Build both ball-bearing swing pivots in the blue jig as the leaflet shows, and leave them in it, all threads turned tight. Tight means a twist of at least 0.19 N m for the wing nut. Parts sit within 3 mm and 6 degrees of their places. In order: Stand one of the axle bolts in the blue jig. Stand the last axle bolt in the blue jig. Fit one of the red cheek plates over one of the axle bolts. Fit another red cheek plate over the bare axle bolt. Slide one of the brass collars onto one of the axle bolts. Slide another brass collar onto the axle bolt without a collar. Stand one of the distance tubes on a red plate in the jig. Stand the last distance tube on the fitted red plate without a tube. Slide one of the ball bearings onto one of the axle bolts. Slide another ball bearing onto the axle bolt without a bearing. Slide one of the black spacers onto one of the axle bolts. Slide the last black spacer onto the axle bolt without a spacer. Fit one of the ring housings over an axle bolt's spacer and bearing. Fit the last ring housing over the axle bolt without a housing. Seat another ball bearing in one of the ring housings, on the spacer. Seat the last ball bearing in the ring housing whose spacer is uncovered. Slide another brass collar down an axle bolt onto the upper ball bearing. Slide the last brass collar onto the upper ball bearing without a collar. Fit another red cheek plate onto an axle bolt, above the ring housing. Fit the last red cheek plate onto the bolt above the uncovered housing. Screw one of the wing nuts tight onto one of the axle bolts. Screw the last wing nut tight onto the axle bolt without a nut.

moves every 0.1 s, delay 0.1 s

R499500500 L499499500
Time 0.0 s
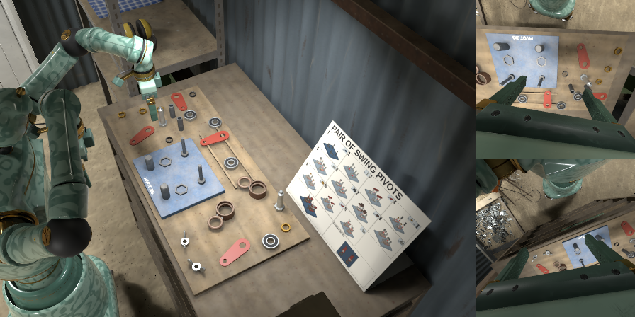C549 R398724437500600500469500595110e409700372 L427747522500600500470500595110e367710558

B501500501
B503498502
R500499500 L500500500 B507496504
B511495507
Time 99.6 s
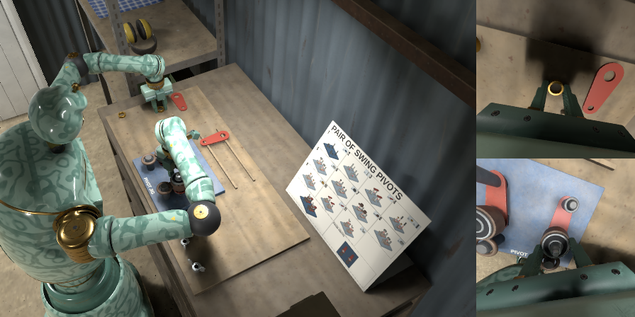C549 R448785477500600500586500448051e474743410 L420804579500600501588500547029e349754587

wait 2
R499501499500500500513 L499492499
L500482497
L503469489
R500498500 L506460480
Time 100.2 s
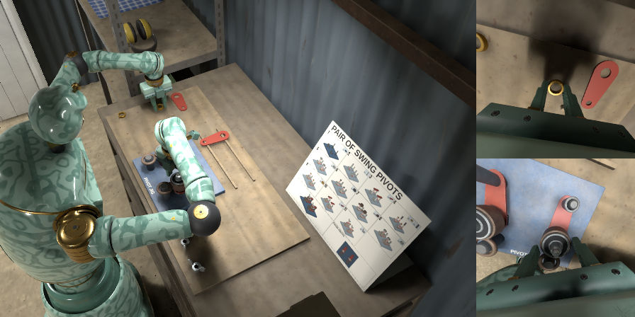C549 R448785477500600500586500448064e474743410 L420799579500600501588500547029e349753587

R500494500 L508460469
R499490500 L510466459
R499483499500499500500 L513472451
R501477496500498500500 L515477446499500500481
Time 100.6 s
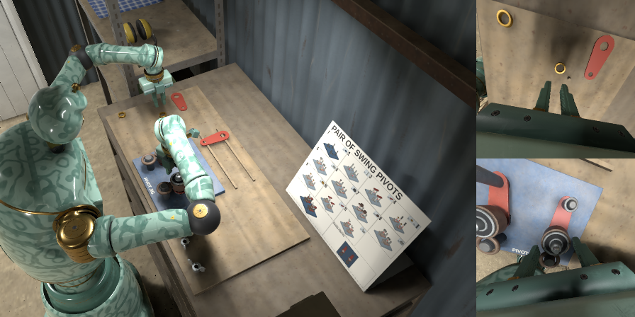C549 R448783477500600500586500448064e474742410 L424783564500600501588499547019e356745586

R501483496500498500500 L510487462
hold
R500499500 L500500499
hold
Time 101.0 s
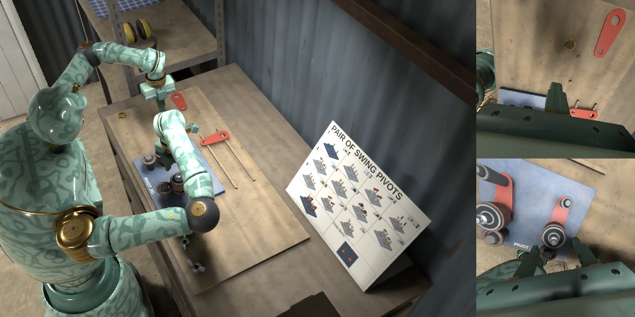C549 R448777476500600500587500450064e474737409 L428778552500600501588500547000e365739584

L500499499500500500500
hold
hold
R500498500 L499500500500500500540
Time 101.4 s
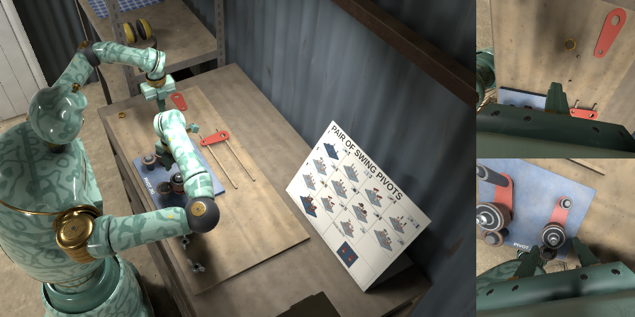C549 R449777476500600500587500450064e474737409 L428778552500600500588500547000e365739584

R500493497500498500500 L499501502500500500540
R502487492500495500500 L498503505500500500540
R508486478500486500500 L497507510500500500521
R514488462500477500480 L496511515
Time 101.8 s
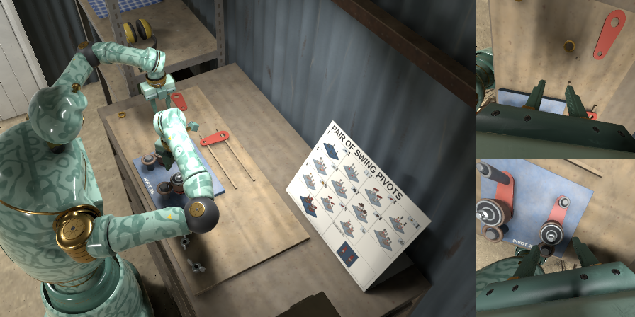C549 R450774473500600500590500456064e474735407 L428779553500600500588500547048e365740584

R518494451500471500500 L495514521
R520498446500467500500 L493517525
R521500444499465500500 L493520527
R521501444499465500500 L493520526
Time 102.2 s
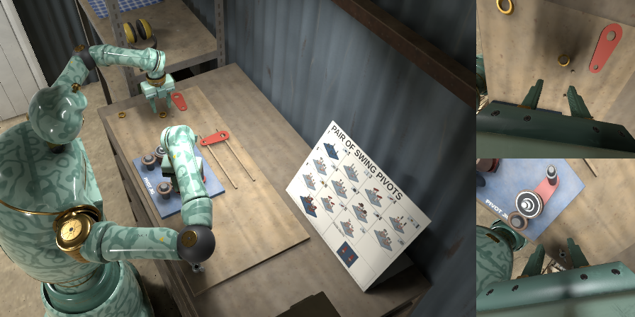C549 R458771452500600501600500498044e472732385 L425786563500600500588500547048e359745586

R520501447499467500500 L494518521
R517500453499471500500 L496515515
R512500466499479500500 L497511510
R508500479499487500500 L498507505
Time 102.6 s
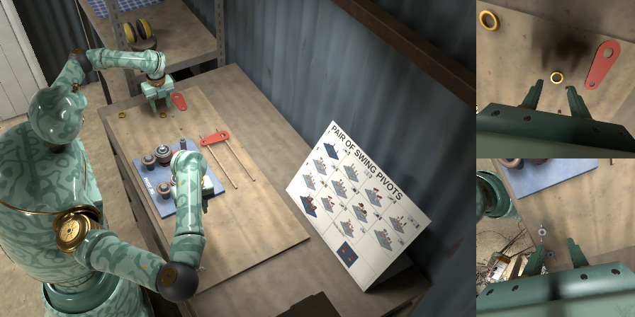C549 R466772432500600501590500543044e463732362 L423794571500600500588500547048e354750587

R504500490499493500500 L499504502
hold
L500499500
hold
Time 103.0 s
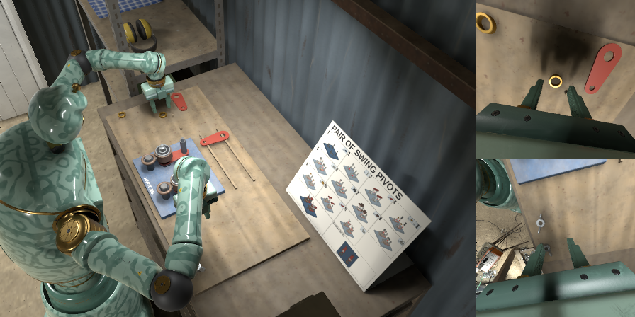C549 R468772428500600500586500551044e460733357 L423796572500600500588500547048e353751587

hold
hold
L500508499
L500517499
L500519499
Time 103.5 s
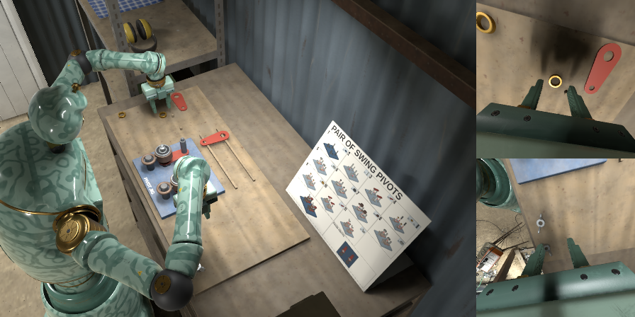C549 R468772428500600500586500550044e461733357 L423797572500600500588500547048e353751587

L499516499
L499509499
hold
hold
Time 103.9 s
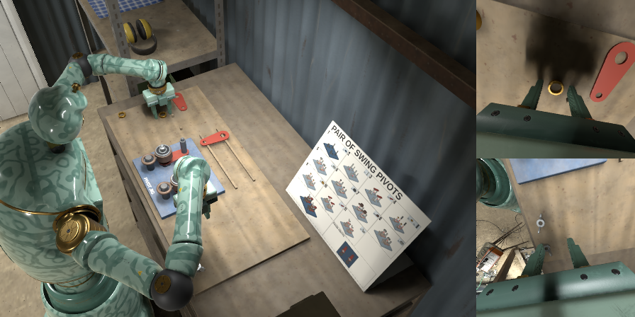C549 R468772428500600500586500550044e461733357 L423804572500600500588500547048e353754586

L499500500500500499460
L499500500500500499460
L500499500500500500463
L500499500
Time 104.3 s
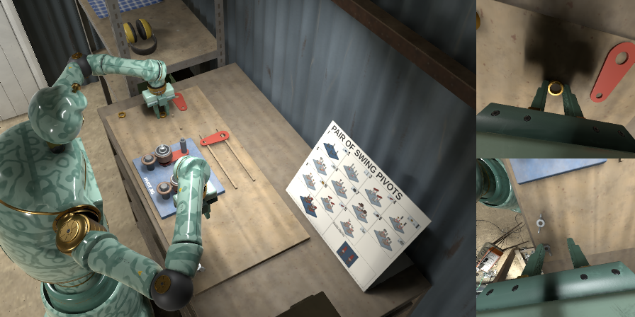C549 R468772428500600500586500550044e461733357 L423804572500600500588499547028e352754587

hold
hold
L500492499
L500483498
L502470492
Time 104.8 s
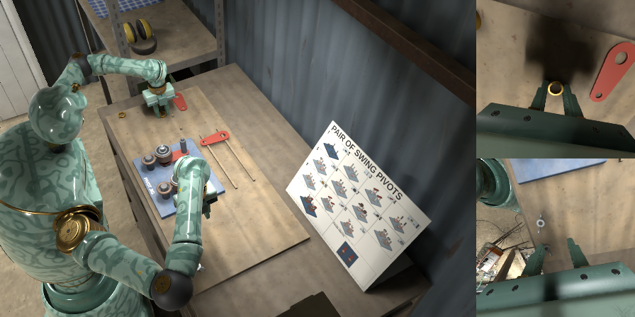C549 R468772428500600500586500550044e461733357 L423803572500600500588500547028e353754587

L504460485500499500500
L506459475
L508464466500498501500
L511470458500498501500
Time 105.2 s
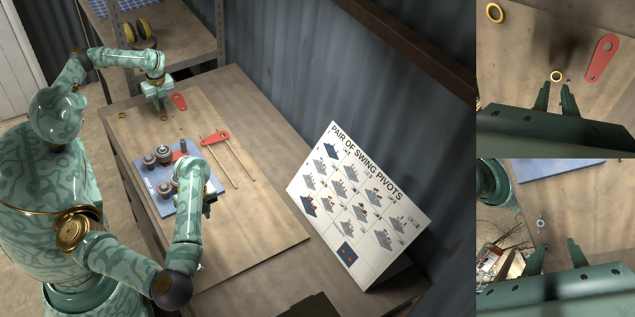C549 R468772428500600500586500550044e461733357 L425788566501600501588499548006e357747586

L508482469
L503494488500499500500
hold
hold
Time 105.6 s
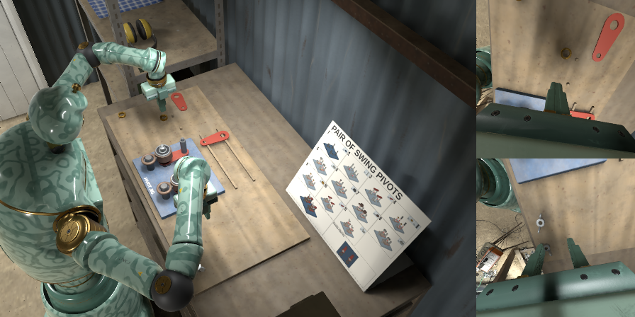C549 R468772428500600500586500550044e461733357 L428779553500600501587499550000e365740584

hold
L500500500500499500540
L498502504500496500540
L497506509500491500533
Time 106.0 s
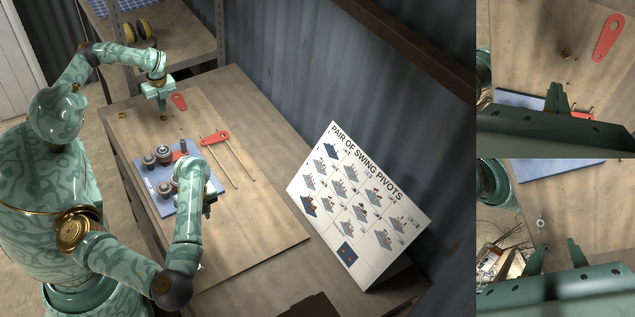C549 R468772428500600500586500550044e461733357 L428780554500600501586500551015e365740584

L495513517500481500500
L493520525500474500500
L492525527500472500500
L493527524500475500500
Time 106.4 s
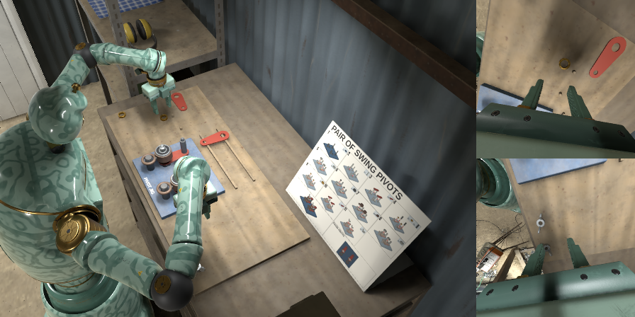C549 R468772428500600500586500550044e461733357 L427785561500600501571500571048e360743585

L496522515500484499500
L498515507500492499500
L499507502
hold
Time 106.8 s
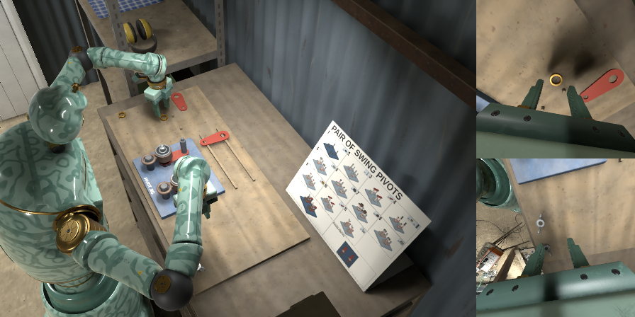C549 R468772428500600500586500550044e461733357 L425795568500600500550500587048e355747586

hold
L499508499
L500517499
L500519500
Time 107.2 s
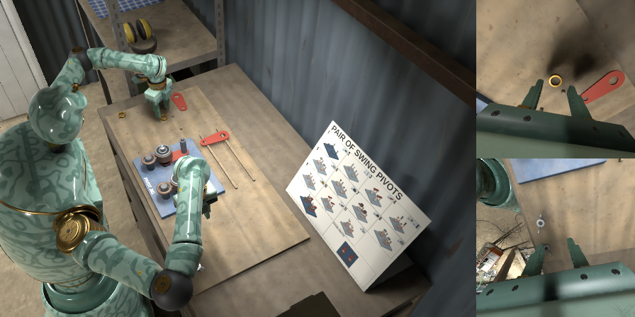C549 R468772428500600500586500550044e461733357 L425797568500600500550500587048e355748586

L500516500
L499509499
hold
hold
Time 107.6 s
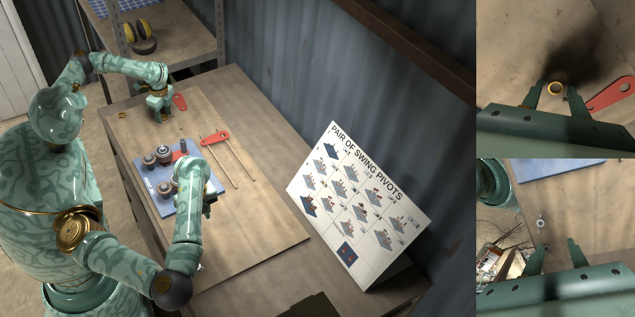C549 R468772428500600500586500550044e461733357 L425804568500600500550500587048e355751586

L500499500500500500460
L500499500500500500460
L500500500500500500463
hold
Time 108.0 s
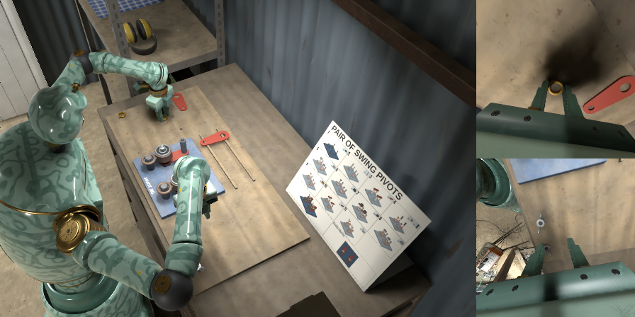C549 R468772428500600500586500550044e461733357 L425804568500600500550500587028e355751586

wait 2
L499495500
L499488499
L501478496
L502470491
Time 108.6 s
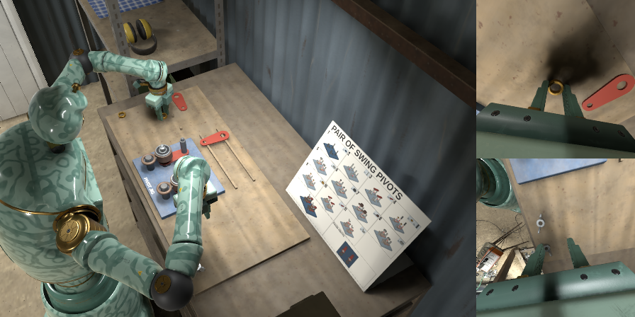C549 R468772428500600500586500550044e461733357 L425800568500600500550500587028e355750586

L505463482
L507460472
L510463462
L512469453
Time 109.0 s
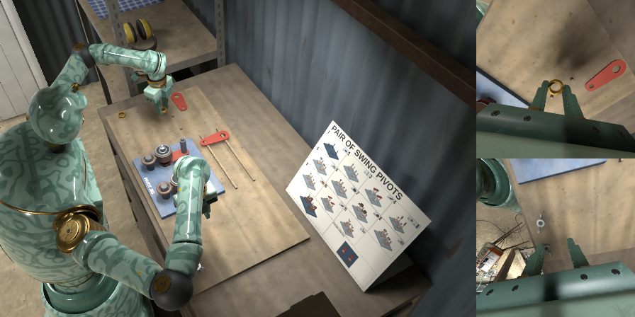C549 R468772428500600500586500550044e461733357 L427785559501600501550499587028e360742585

L514476446
L515481442
L516486439
L516490438
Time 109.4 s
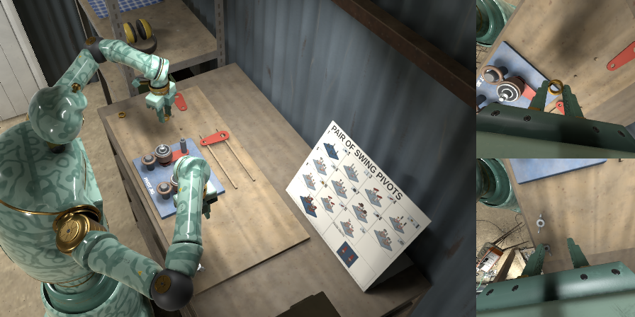C549 R468772428500600500586500550044e461733357 L434775535500600501550499587028e375732579

L516493437
L516495437
L516496436e540491461
L516497437e539494456
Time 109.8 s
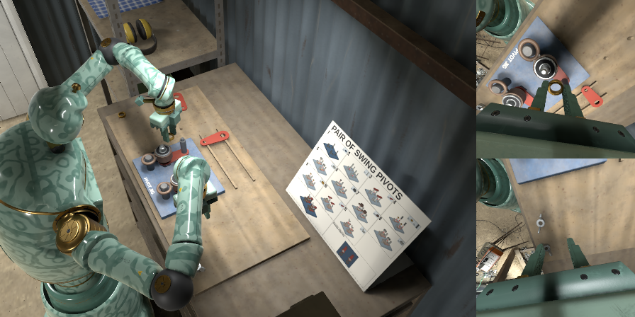C549 R468772428500600500586500550044e461733357 L441772508500600501550499587028e393724565

L516498440
L515498445
L512501455
L509505465
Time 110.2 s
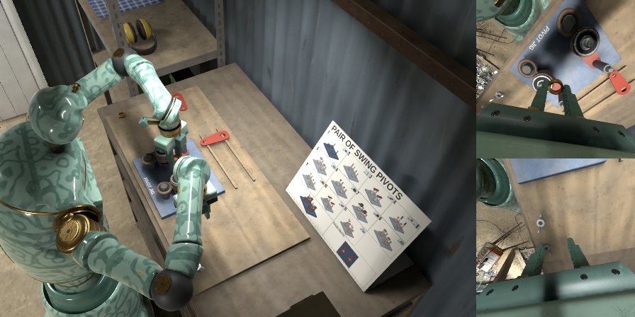C549 R468772428500600500586500550044e461733357 L448771484500600502550499587028e407720546

L505508480
L502509492
L501506499
hold
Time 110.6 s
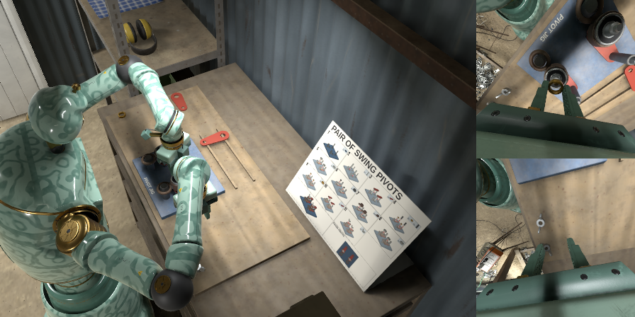C549 R468772428500600500586500550044e461733357 L450775477500600501550499587028e412722538

hold
hold
R500500498500499500500 L499496500
R502500495500497500500 L500492500501500501500
R504499490500493500500 L500487500502500505500
